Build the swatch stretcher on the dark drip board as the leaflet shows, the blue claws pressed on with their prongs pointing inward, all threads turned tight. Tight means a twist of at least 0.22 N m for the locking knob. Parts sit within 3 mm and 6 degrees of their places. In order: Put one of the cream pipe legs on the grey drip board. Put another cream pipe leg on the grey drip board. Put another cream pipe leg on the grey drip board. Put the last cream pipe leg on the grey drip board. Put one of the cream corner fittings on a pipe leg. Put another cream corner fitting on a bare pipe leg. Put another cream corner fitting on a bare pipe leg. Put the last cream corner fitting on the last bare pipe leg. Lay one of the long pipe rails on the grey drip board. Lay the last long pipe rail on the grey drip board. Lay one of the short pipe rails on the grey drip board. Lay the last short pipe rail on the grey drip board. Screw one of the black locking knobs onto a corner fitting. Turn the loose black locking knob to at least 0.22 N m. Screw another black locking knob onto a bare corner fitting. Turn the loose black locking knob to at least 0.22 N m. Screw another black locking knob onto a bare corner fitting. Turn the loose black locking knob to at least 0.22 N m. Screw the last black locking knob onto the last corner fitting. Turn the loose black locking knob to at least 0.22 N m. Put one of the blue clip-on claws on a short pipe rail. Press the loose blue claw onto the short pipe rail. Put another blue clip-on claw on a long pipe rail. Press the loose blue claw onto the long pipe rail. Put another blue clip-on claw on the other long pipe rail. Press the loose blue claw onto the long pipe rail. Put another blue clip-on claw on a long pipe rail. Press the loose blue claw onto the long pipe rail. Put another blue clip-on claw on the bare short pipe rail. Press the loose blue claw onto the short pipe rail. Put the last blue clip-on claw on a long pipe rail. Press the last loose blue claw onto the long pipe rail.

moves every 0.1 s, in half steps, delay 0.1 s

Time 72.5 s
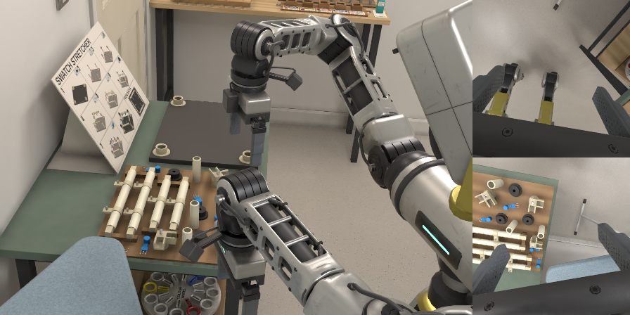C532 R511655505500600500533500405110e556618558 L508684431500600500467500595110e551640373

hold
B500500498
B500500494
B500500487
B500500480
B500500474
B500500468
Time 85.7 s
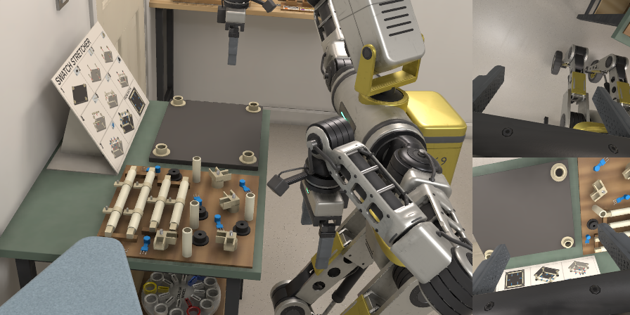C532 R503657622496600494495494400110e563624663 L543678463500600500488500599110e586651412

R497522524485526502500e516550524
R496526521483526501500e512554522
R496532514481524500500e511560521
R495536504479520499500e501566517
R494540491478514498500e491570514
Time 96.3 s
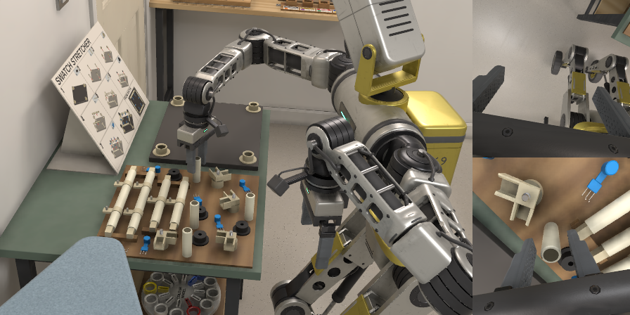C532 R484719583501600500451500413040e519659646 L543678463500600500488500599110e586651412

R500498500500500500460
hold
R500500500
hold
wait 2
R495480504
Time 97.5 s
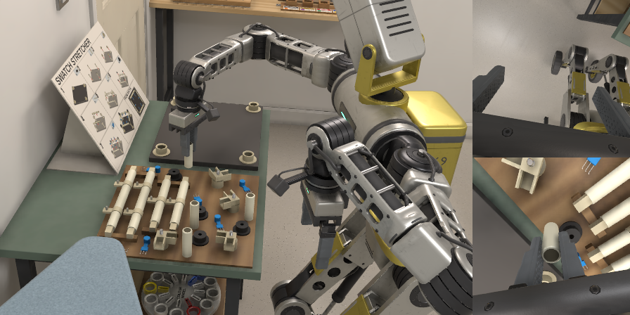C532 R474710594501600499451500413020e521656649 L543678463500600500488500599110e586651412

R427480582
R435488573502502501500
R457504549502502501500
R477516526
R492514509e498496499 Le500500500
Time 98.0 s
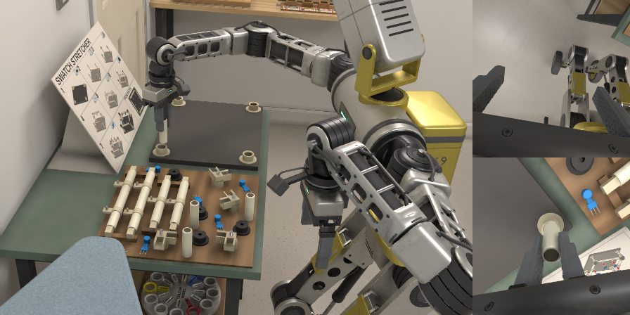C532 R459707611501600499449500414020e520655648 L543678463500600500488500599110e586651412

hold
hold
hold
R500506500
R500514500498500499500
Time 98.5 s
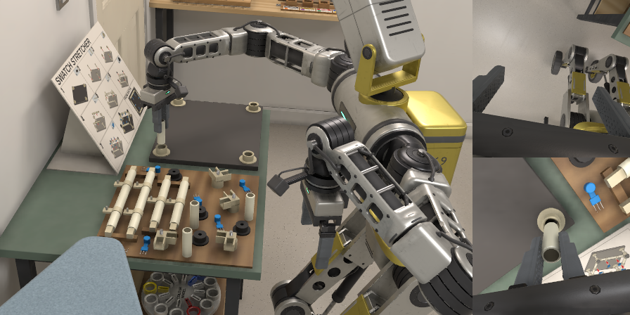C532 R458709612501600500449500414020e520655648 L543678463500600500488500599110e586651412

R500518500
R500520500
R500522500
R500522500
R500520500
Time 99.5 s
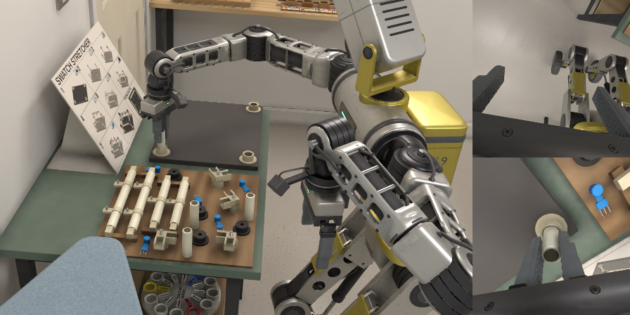C532 R458716612501600499449500414020e520658648 L543678463500600500488500599110e586651412

hold
R500506500
R500502500500500500520
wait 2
R500498500
R500494500
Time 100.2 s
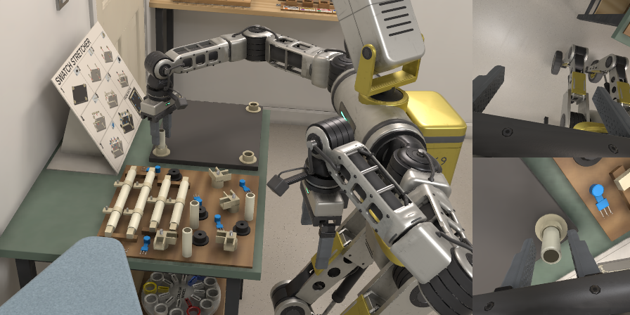C532 R458717612501600499449500414040e520658648 L543678463500600500488500599110e586651412

R500476500
R499452497
R504420486500502500500
R510404469501504498500
R523426434501514498500
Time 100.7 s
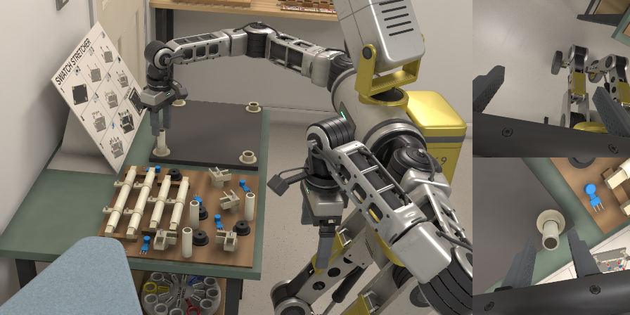C532 R458704610501600499448500414040e519652647 L543678463500600500488500599110e586651412

R535462404500524500500
R540492388500532500500
R542508385500538500500e469494459
R543516383500542500500e468494454
R542516385500546500500
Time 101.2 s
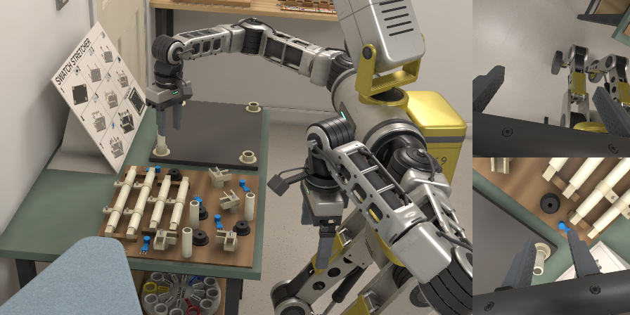C532 R468698584501600500428500431040e512650638 L543678463500600500488500599110e585652412

R542516385500546500500
R542516385500544500500
R541514382500542500500
R541514386500538500500
R537518396500532500500
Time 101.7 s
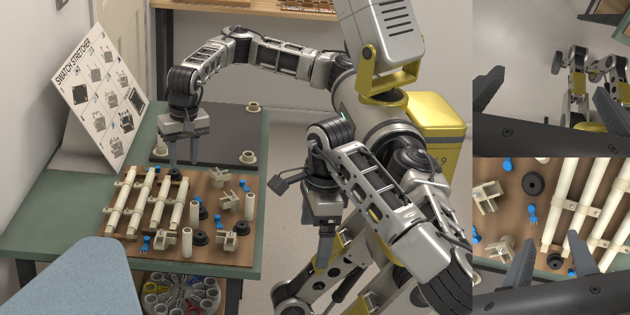C532 R479702552500600500407500464040e503651618 L543678463500600500488500599110e585652412

R532520409500524500500
R522524438
R512524470
R504516490
hold
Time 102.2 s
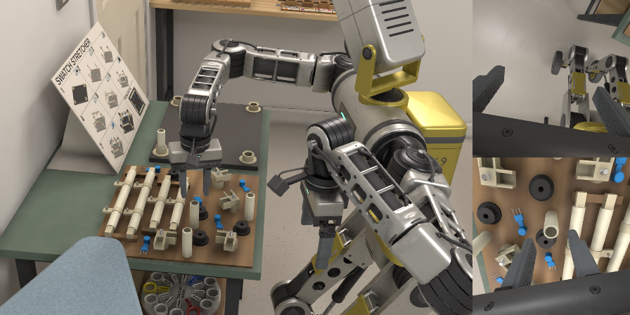C532 R485707535500600501403501477040e500653605 L543678463500600500488500599110e585652412

hold
hold
R499514502
R499530502499502502500
R499542502
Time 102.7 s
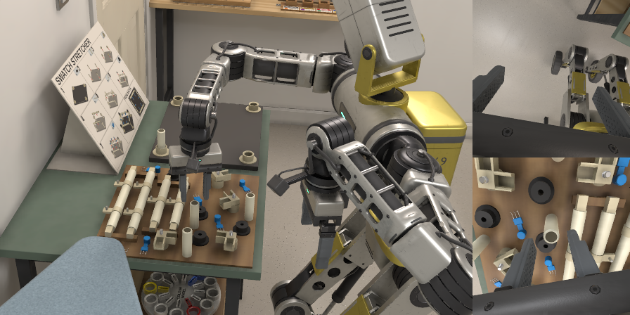C532 R485712535500600500402500478040e500655606 L543678463500600500488500599110e585652412

R499542502
R500536500
R500526500
R500516500
hold
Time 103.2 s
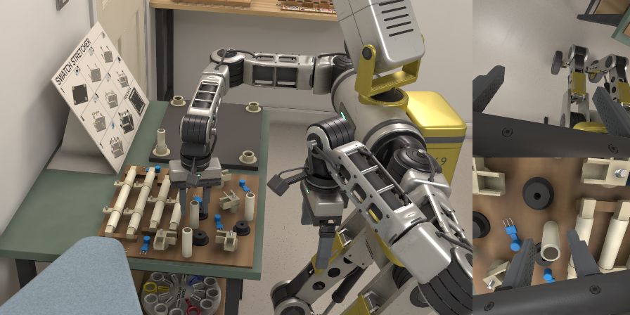C532 R485719535500600500402500478040e500659606 L543678463500600500488500599110e585652412

hold
R500500500500500500460
hold
hold
hold
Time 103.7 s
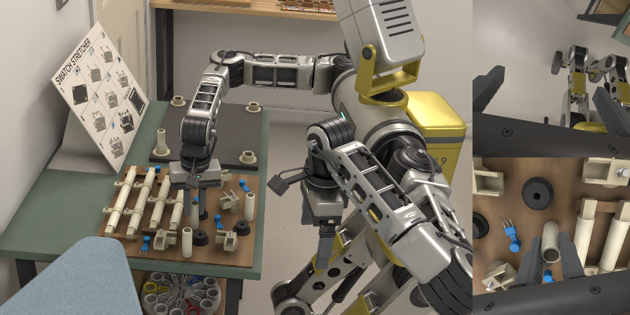C532 R485719535500600500402500478020e500659606 L543678463500600500488500599110e585652412

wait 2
R499474502
R498450511
R492444550e508468548
R486456593500502500500e520470588
R483472621 Le501498503
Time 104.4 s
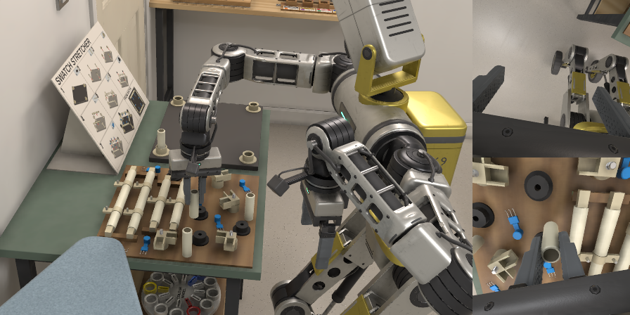C532 R484709546499600500402499479020e502653616 L543678463500600500488500599110e585652412

R483488629501504498500
R481496628501504498500
R480500629501504498500
R480498629500504500500
R482498630502506501500
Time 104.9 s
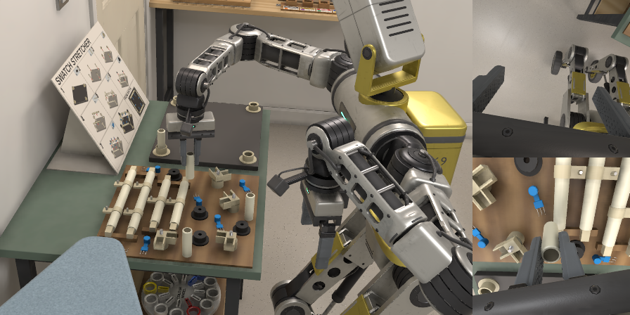C532 R479707580500600499402500482020e516653643 L543678463500600500488500599110e586651412

R482498630502506501500
R480498629500506500500
R481498628500506500500
R482498630500506500500
R482498630502506501500
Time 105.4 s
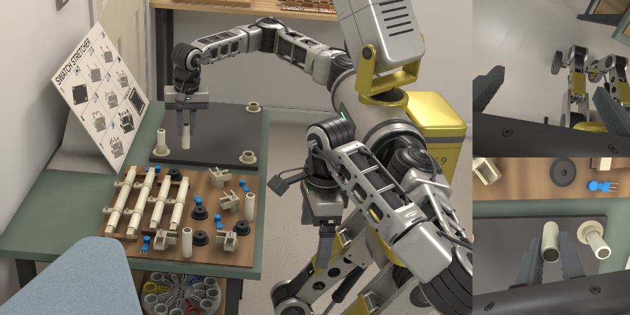C532 R474707615500600499401499487020e532654658 L543678463500600500488500599110e586651412

R482498630503506499500
R481498628503506499500
R480498629500506500500e524494510
R480498629
R480496629502504501500
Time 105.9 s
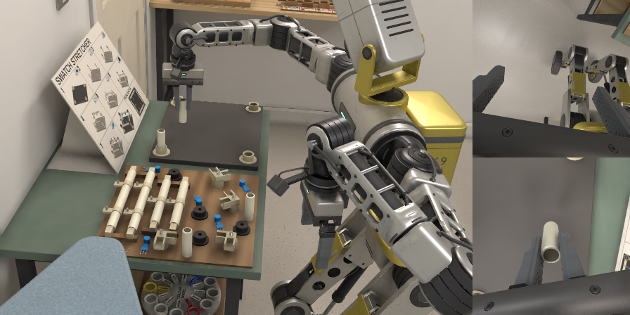C532 R469706647500600499400500492020e540654663 L543678463500600500488500599110e586651412

R480498629502504501500
R479498626502504501500
R482502611
R483504598502502501500
R487510572
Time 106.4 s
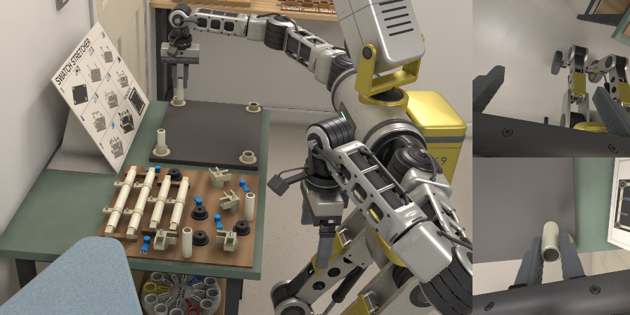C532 R465706679500600499400500495020e532654658 L543678463500600500488500599110e586651412

R492518542
R494518520
hold
hold
hold
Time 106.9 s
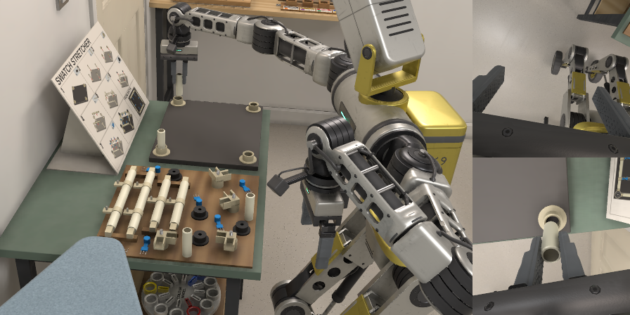C532 R463709688500600500400500496020e528655655 L543678463500600500488500599110e586651412

R498502499
R497506498
R496512495
R496516495
R497518498
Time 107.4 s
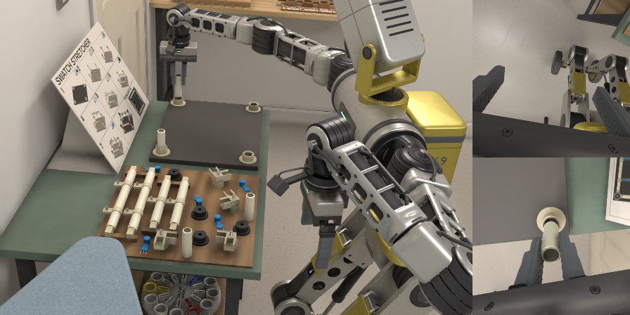C532 R463711687500600500400500496020e527656655 L543678463500600500488500599110e586651412

R500520500
R500522500
R498524499
R498518499
R498516499
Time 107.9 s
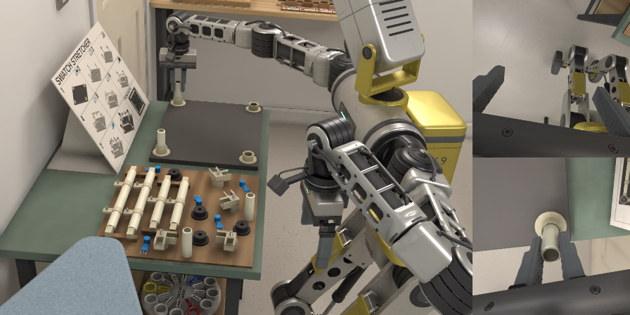C532 R463717687500600500400500496020e527658654 L543678463500600500488500599110e586651412

R498514499
R500516500
hold
hold
R498508499
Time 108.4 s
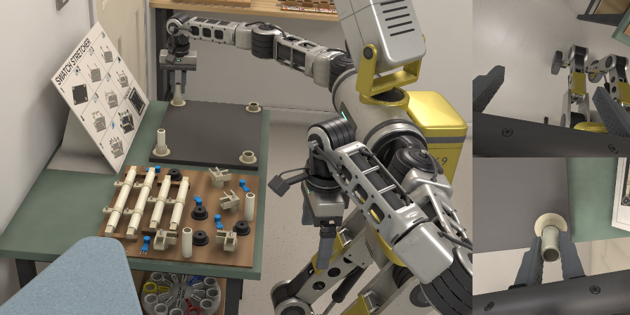C532 R463717687499600500400499496020e527658654 L543678462500600500488500599110e586651412

R498504499498500499520
R498502499
hold
hold
R502494504
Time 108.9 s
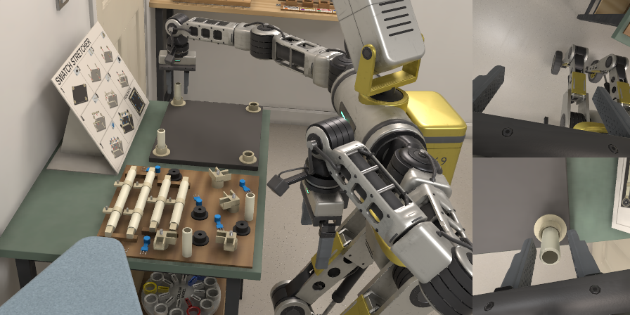C532 R462717687500600499400500496040e526658654 L543678463500600500488500599110e586651412

R501476503
R502454497
R509438475
R518430452
R529448428
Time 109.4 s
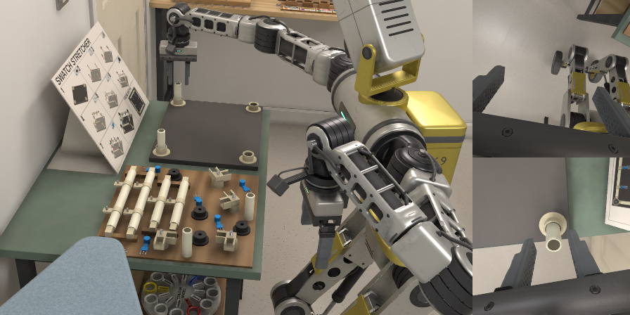C532 R465703680499600500400499496040e533654658 L543678463500600500488500599110e586651412

R536474409
R539492397
R542500389
R545504384
R546506382e524496510 Le500502500
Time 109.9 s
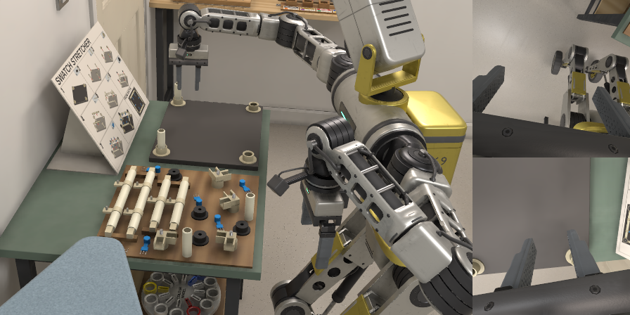C532 R475701655499600500400499496040e546654666 L543678463500600500488500599110e586651412

R545504384498502499500
R545504384
R546504382
R544504381
R543504383
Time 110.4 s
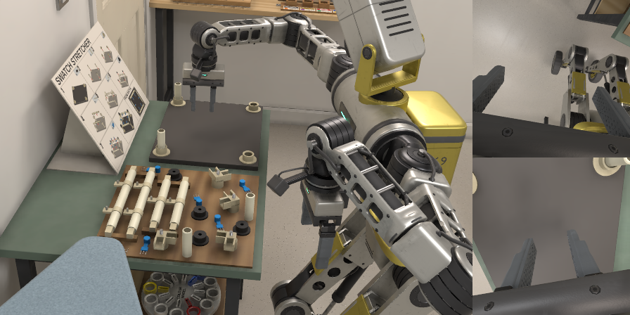C532 R488702621499600500400499497040e546654666 L543678463500600500488500599110e586651412

R543504383
R546504382499502497500e445490470
R545504384e436486462
R544504386
R545504384
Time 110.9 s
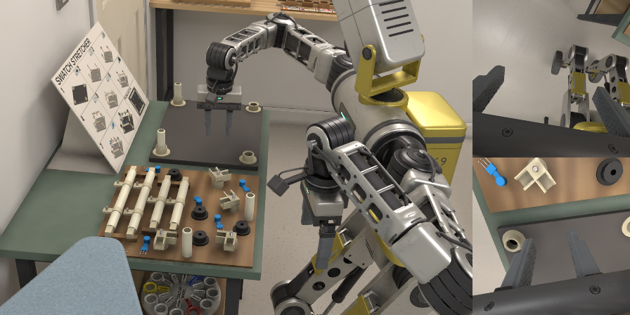C532 R499703593500600501400500498040e531652657 L543678463500600500488500599110e585651412

R545504384
R545502384
R544502386e423484404
R544504386500502500500e428488397
R541506391e438494392
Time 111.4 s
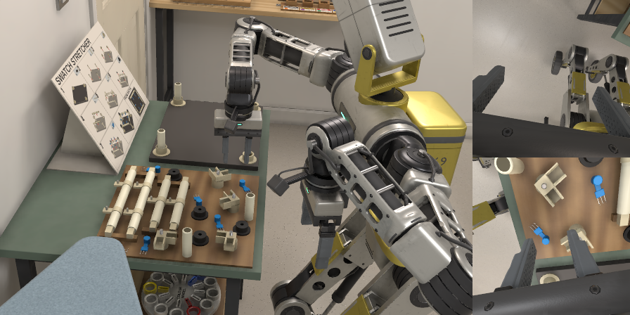C532 R512704560500600501400500498040e510649634 L543678463500600500488500599110e585651412

R538508399e451496394
R530514422
R519520455
R507518481
R500510496
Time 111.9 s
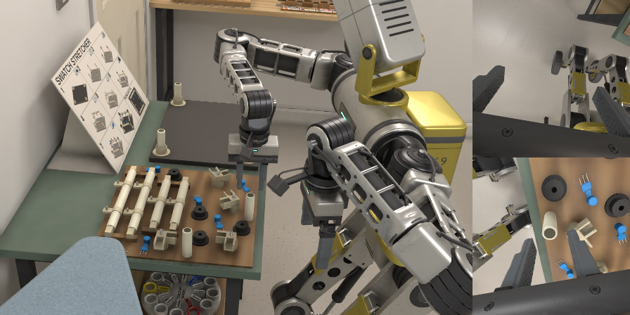C532 R517708545500600501400500499040e502650616 L543678463500600500488500599110e586651412

hold
hold
hold
R502512501
R503526502
R502538501
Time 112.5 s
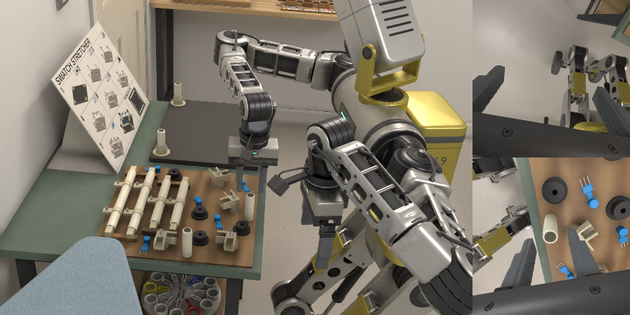C532 R517710545500600500400500498040e502652616 L543678463500600500488500599110e586651412

R500544500
R500538500
R500526500
R500512500
R500506500
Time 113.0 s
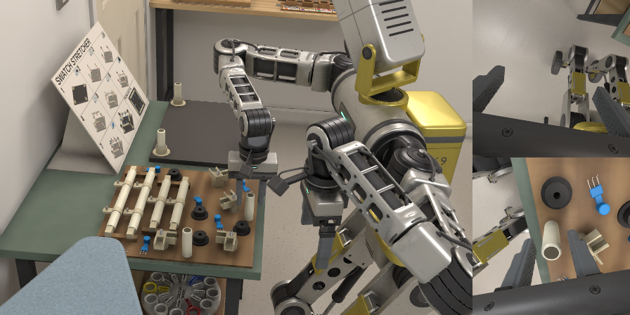C532 R518719546500600500400500498040e502656615 L543678463500600500488500599110e586651412

hold
hold
R500498500498500499460
hold
R500500500500500500500
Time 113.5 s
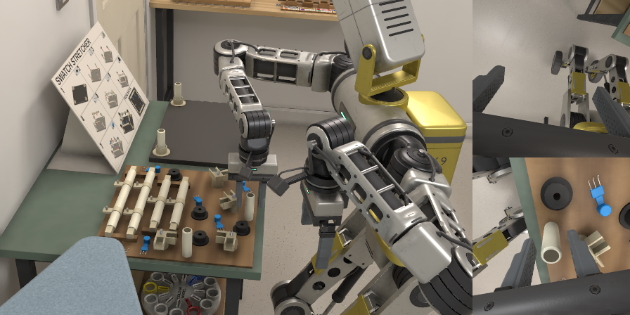C532 R518719546501600500400501498020e502656616 L543678463500600500488500599110e586651412

hold
hold
hold
R501476503
R500452512
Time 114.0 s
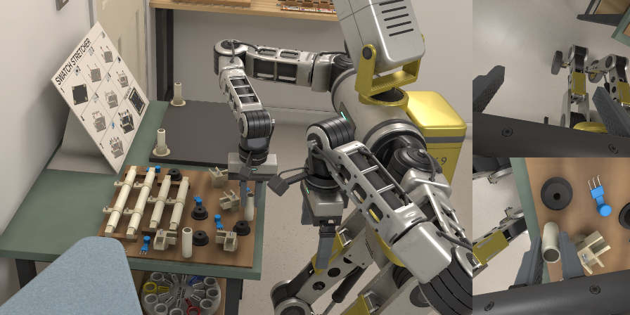C532 R518717546500600500400500498020e502655616 L543678463500600500488500599110e586651412

R500444552
R501454595
R497472621
R489488626
R477496627e597504623
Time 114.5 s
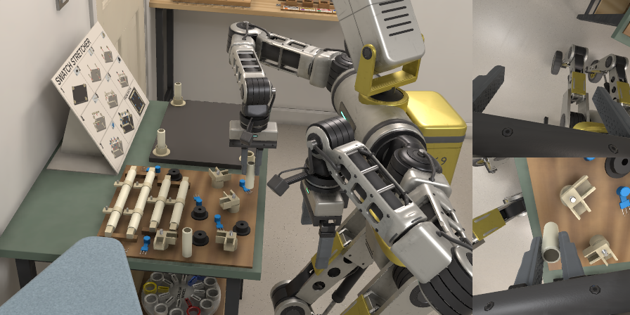C532 R517707569500600499400500498020e515651642 L543678463500600500488500599110e586651412

R469498627e609504609
R475498629e621506597
R486498631
R502498631
R517498631
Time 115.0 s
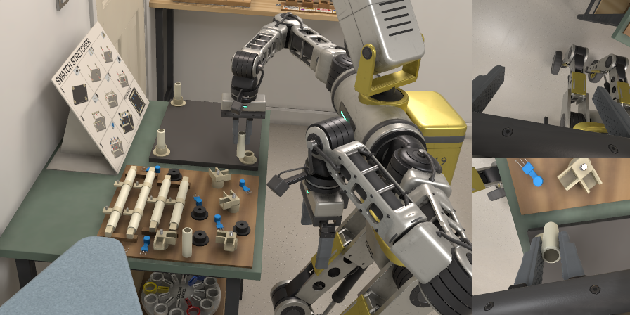C532 R512706604500600499400500498020e548654667 L543678463500600500488500599110e586651412

R532498629
R541498625
R534498626e631518502
R520498629e601518493
R509498631e573514489
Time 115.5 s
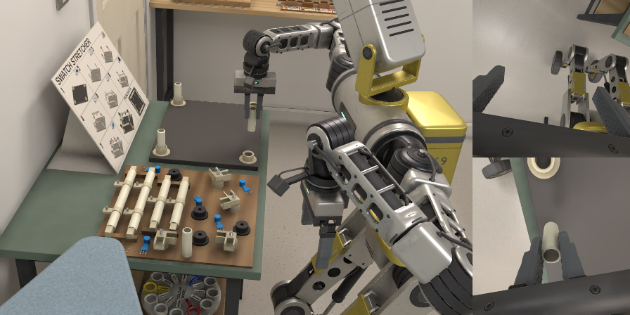C532 R521706641500600499400500498020e584658671 L543678463500600500488500599110e586651412

R504498633
R503498634
R504498633
R504500625e508500498
R501504612e494504501
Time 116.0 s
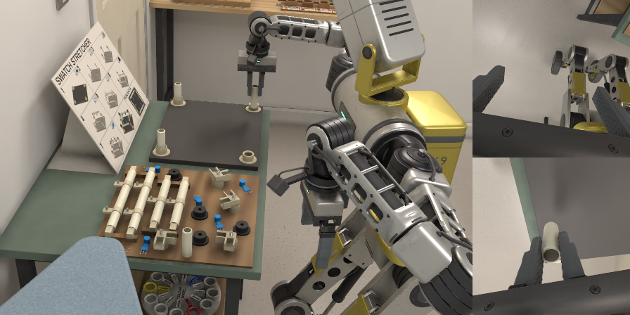C532 R522705672501600499400501498020e593659669 L543678463500600500488500599110e586651412

R499514577e492504502
R498520541
R497514517502498501500
hold
R498502499500500500500
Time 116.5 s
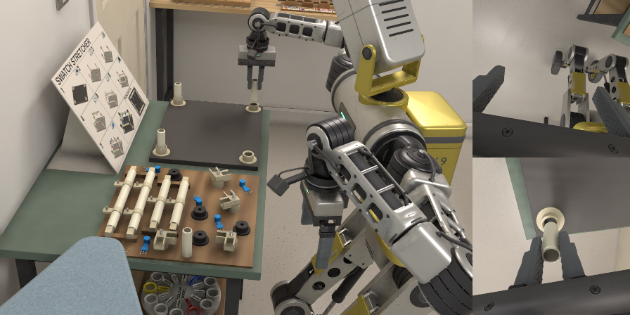C532 R522708683500600500400500498020e593659669 L543678463500600500488500599110e586651412

hold
hold
R501506498
R503512499
R503518499
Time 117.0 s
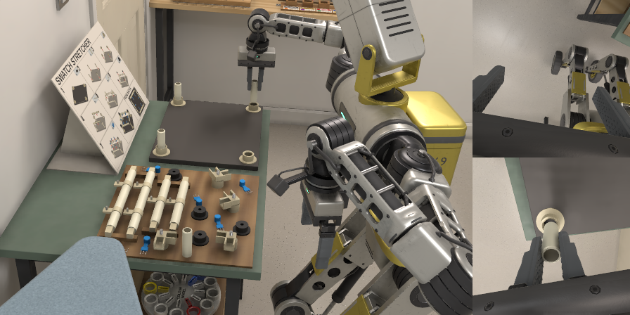C532 R522710683500600500400500498020e593659669 L543678463500600500488500599110e586651412

R501520498
R500520500
R500520500
R500522500
R500520500
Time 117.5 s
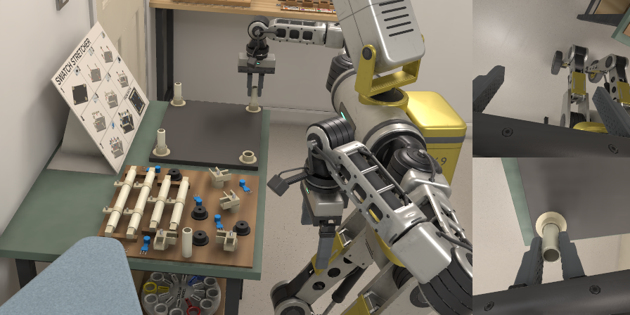C532 R523716683500600500400500498020e593659669 L543678463500600500488500599110e586651412

R500516500
R500512500
R500512500498500499500
hold
hold
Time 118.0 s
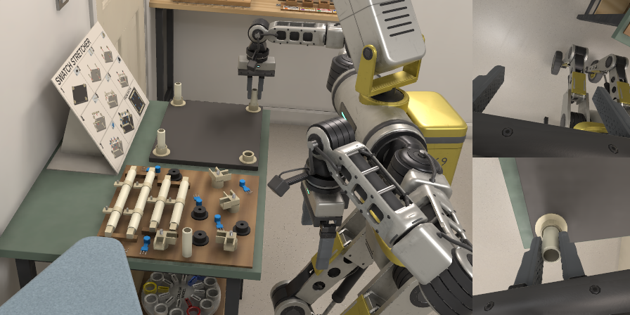C532 R523717683500600500400500498020e593659669 L543678462500600500488500599110e586651412

R500506500
R500502500498500499520
hold
hold
R500498500
R500494500
